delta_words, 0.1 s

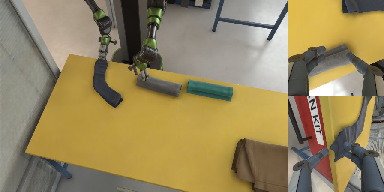R -327 1517 1116, -18 61 -77, -13 -79 -60, 34, tips 0 -26 146, 12 25 147, -12 25 146. L -72 1395 884, -5 98 -20, -63 13 77, 49, tips 0 33 145, 12 -33 146, -12 -33 146. Base. Camera 2328, -3 88 47, 100 3 0

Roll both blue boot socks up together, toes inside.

R down 3 away 4 tipnear 6 cw 1 tipleft 1 open 1t500500500i500501500m500501500 L right 0t500500500i500500500m500500500
